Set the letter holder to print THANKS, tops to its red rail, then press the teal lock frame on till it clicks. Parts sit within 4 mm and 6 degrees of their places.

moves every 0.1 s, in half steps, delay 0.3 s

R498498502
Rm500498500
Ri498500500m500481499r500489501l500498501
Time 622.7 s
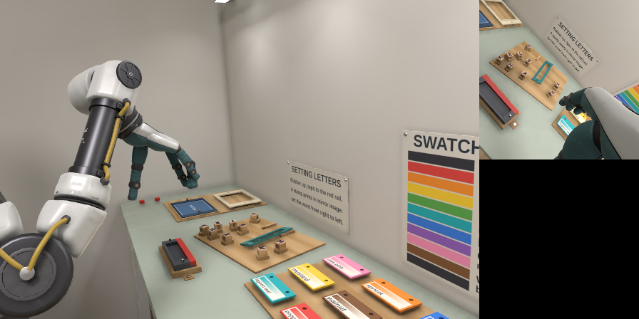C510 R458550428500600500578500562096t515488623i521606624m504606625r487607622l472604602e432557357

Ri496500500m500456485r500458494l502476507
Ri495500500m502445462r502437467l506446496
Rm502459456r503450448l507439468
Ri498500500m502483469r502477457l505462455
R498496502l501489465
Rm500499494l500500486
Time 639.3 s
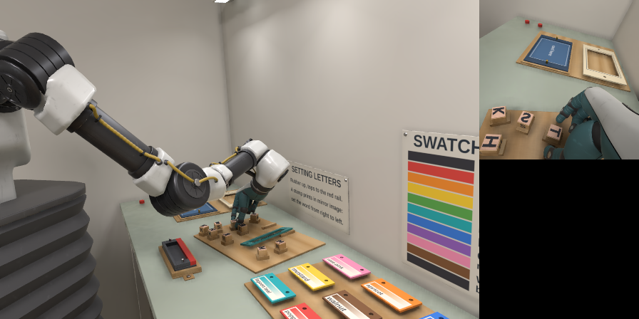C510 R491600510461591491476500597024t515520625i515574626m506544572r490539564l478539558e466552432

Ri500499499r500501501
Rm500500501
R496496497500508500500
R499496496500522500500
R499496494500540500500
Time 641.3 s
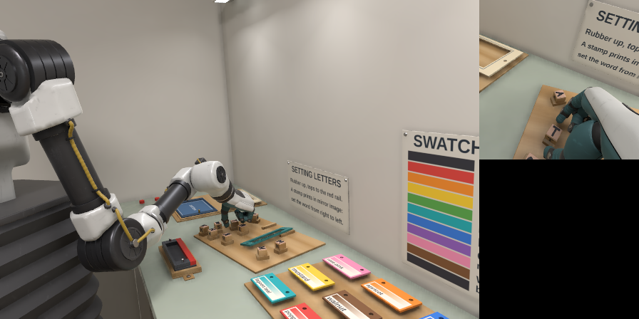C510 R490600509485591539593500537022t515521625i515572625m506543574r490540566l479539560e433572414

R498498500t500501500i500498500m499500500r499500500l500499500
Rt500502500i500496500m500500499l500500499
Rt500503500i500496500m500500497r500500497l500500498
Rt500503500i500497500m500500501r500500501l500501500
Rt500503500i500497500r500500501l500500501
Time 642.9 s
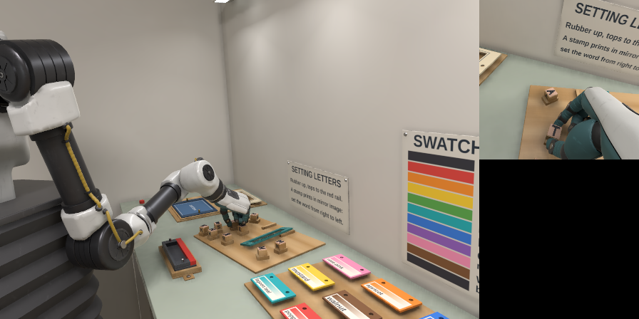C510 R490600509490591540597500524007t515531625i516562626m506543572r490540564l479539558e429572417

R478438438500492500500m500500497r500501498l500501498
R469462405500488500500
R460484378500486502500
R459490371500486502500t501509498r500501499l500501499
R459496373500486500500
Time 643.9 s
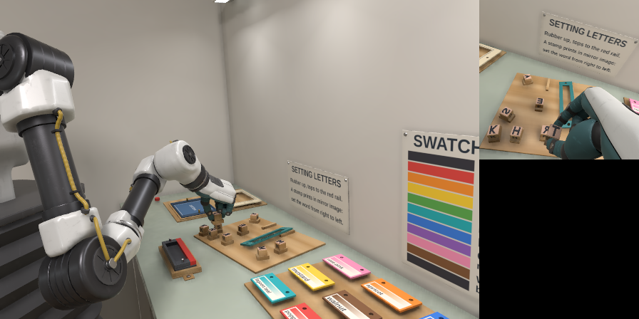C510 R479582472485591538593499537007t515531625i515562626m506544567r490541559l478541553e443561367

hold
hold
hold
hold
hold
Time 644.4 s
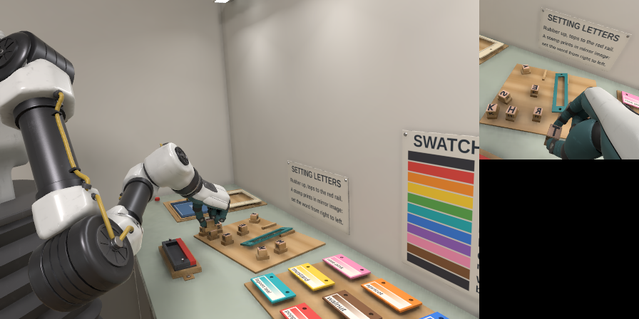C510 R477582466484591538592500540007t515531625i515562626m506544567r490541559l478541553e448554359

R497500504
hold
hold
R499498504
hold
hold
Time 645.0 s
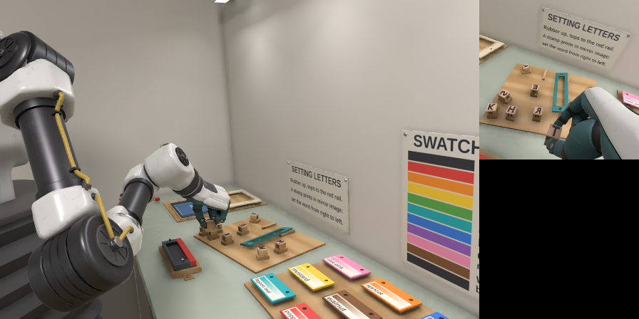C510 R477583466484591538592500540007t515531625i515562626m506544567r490541559l478541553e447555360

B496502500
B487508500
B475516500
B466522500
B465522499
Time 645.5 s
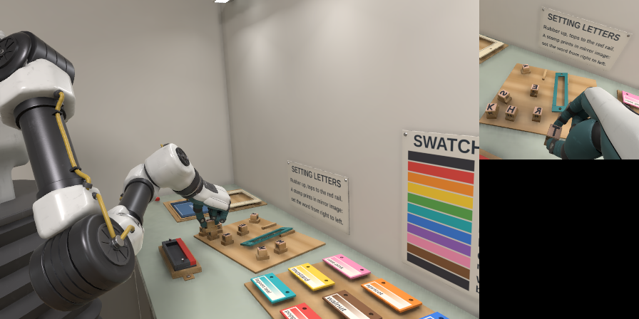C510 R476583465483591537592501540007t515531625i515562626m506544567r490541559l478541553e446554358

B472518499
B486509499
hold
hold
hold
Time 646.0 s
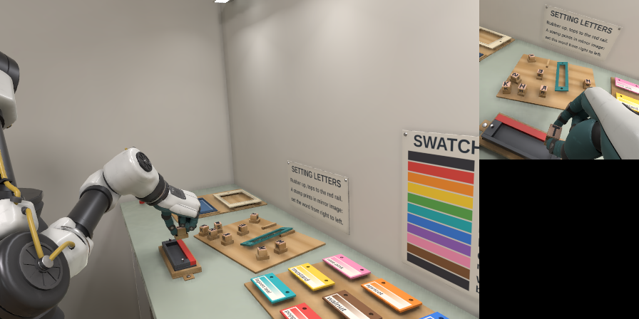C510 R459581453484591538592499540007t515531625i515562626m506544567r490541559l478541553e432554348

hold
hold
hold
hold
hold
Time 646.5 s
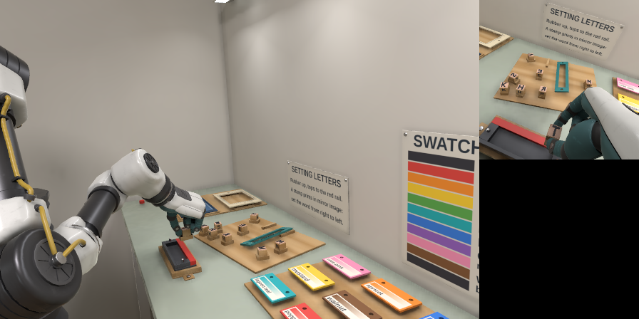C510 R462583455484591538592500540007t515531625i515562626m506544567r490541559l478541553e432554349

hold
hold
R488514500500504498500
R478528497503510496500
R478538497
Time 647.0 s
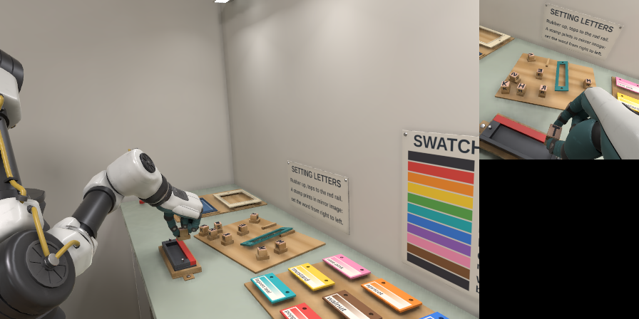C510 R462583455484591538592500540007t515531625i515562626m506544567r490541559l478541553e432554349

R486536500500506498500
R496534501500502498500
R500530502
R500518502
R498506502
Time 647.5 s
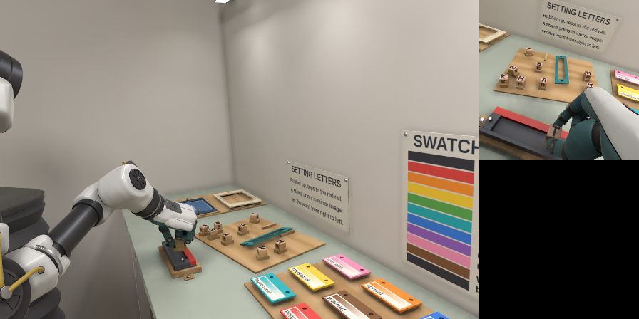C510 R459591454487591540594498535007t515531625i515562626m506544567r490541559l478541553e414562352

hold
hold
hold
R500500502498500502500
R500502500
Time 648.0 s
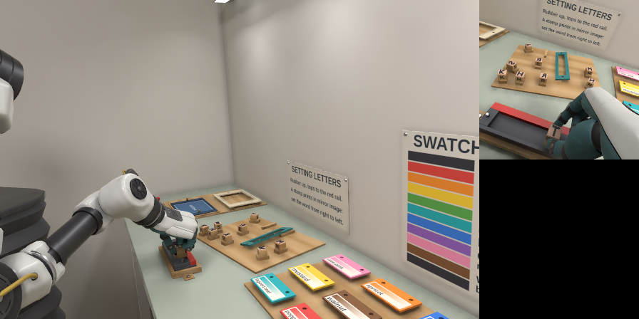C510 R459593454488591540594498535007t515531625i515562626m506544567r490541559l478541553e412563352

R500504500
R498508500
R498510502
R497510504
R500508502
R500506502
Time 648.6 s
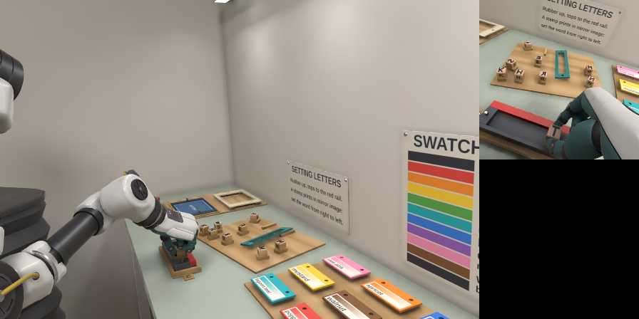C510 R459595453487591539594499535007t515531625i515562626m506544567r490541559l478541553e412562352

R500504500
R500502500
hold
hold
hold
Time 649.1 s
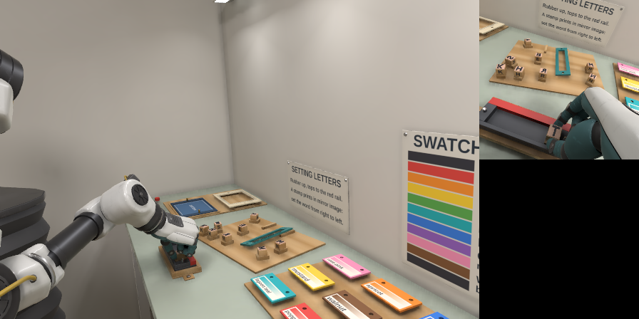C510 R459597453487591539594499535007t515531625i515562626m506544567r490541559l478541553e412562351

Rt500506498i501493498
Rt500502499i500498499
Rt500499500i500501500
Rt500497500i500503500
Rt500495500i500505500
Rt500489500i500510499m500500502r500500502l500500502
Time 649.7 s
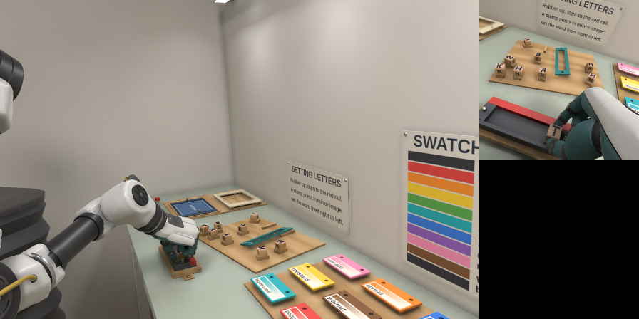C510 R459597453487591539594499535007t515531625i515563626m506544567r490541559l478541553e412562351

Rt499489499i499507499m500500505l500500503
R497498504t499493499i499503499m500500505l501498505
Rt499500500i500499500m500500505r500500502l501498503
Rt500503500m500500502l501499503
Rm500500502r500500502
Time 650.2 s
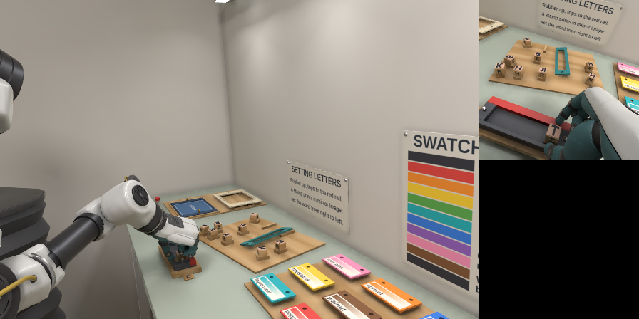C510 R459597453487591539594499535022t515520624i515572625m506543570r490541561l478541556e412562351

Rr500500502l500500501
Rr500500502
hold
Rr500499501
Rr500499501
R500492502
R499468504r500500501
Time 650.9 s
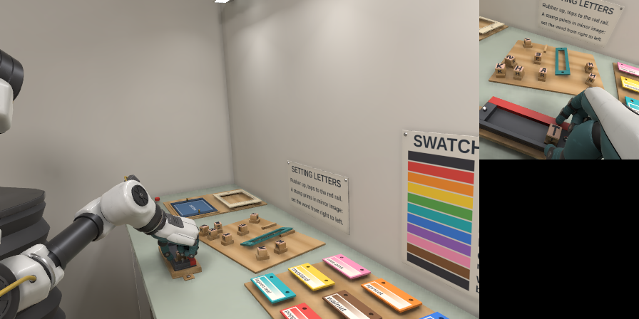C510 R459597453487591539594499535020t515523624i515571626m506543574r490541565l479539559e412562351

R503440510500498502500
R517426535498494502500
R536430563498488500500
R556456596496484499500
R567480616496480499500
R570494623496480499500
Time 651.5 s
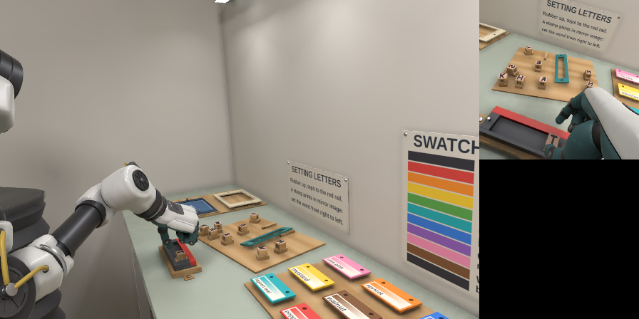C510 R461586456485591538593499537020t515523624i515571626m506543574r490540566l479539559e425562356

R565496616498480500500
R550498592498484500500
R536498565498488500500
R518498533500494498500
hold
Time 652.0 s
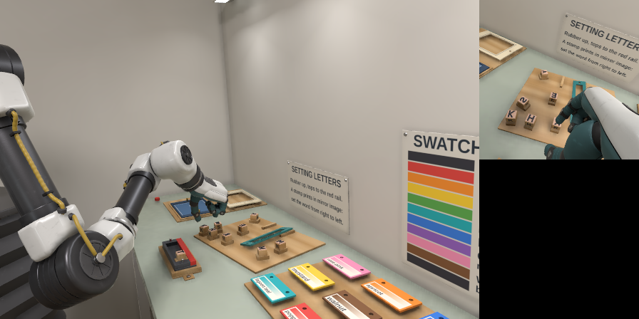C510 R477582483479592533586501551020t515523624i515571626m506543574r490540566l479539559e437566386

R498498500
R496498499500500500500
hold
hold
R491520507t500502500i500497499
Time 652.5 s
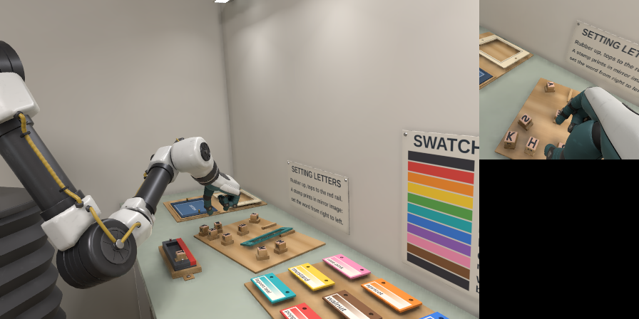C510 R481582489479592532584500555020t515523624i515571626m506543574r490540566l479539559e437566391

R484542512t501505500i501494499m500500498r500500498l500500498
R477558517t500501500i500498500m500501500r499500500l501500500
R479554517t500504499i500495499m500500498r500500498l500500499
R484546516500500498500t500501500i499500500m500500501r500500501l500500501
R488538513t500505499i500497499m500500499r500500498l500500499
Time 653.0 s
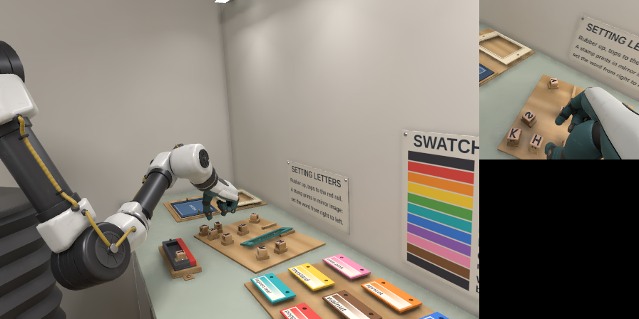C510 R478589491478592532583501555015t515526624i516567625m506543573r490540565l479539558e432568393

R490530511t500499500i500501500m500500502r500500501l500500501
R491524509t500498501i500502501
R493514507
hold
hold
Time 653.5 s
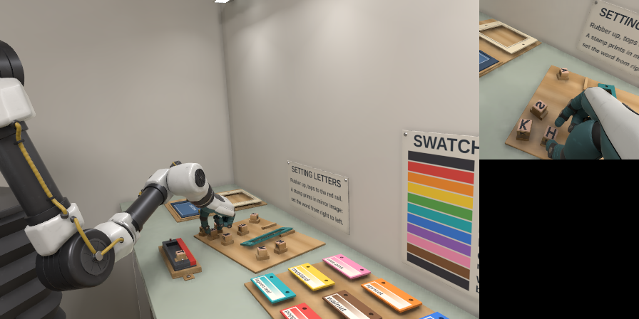C510 R476599494479592532583500555013t515527624i515567625m507543574r490540565l478539559e425571397

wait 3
R498496498
hold
R498496498
hold
hold
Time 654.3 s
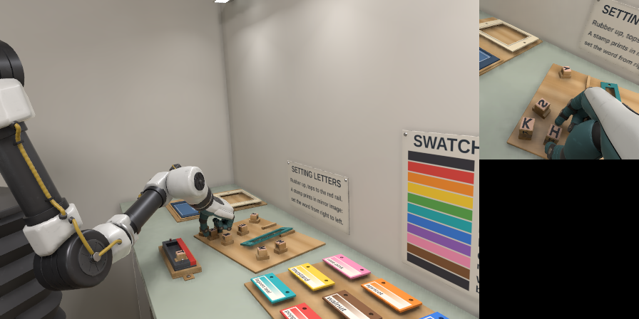C510 R476600494479592532583500555015t515526625i515568626m507543574r490540566l478539559e425571397

Rt500506500i500495500
hold
Rt500506500i500494500
Rt500505500i500494500
Rt500502499i500497499
Rt500506498i501494498m500500498r500500498l501500499
R498484500m500500497r500500497l501500497
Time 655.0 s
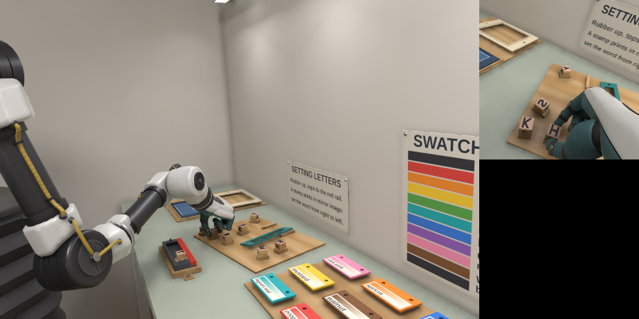C510 R476600494479592532583500555008t515531625i515564626m507543574r490540566l478539559e425571397

R498458500t500508498i501494498m500500497
R496432497m500500497r500500497l500500497
R493418491500502500500
R482424469500506500500t501506499m500500497r500500497l500501498
R466444439500510500500
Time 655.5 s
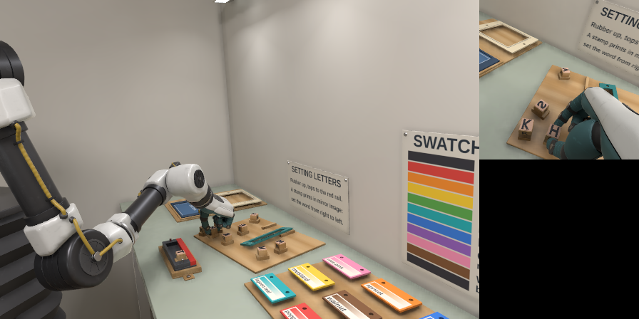C510 R476595494479592532584500555007t515531624i516562625m507543571r490540563l479539557e426570397

R452468411498512500500i501493499m500500497r500501498l500501498
R444484393498514500500
R440494389500516500500
R442498393500516500500
R449498412500512500500
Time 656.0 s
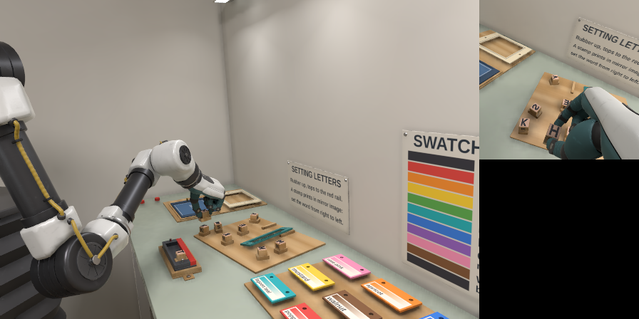C510 R469582481481592533587500549007t515531625i516562626m507544567r490541559l478540554e425570383

R463498434500510500500
R477500463
R490500485
hold
hold
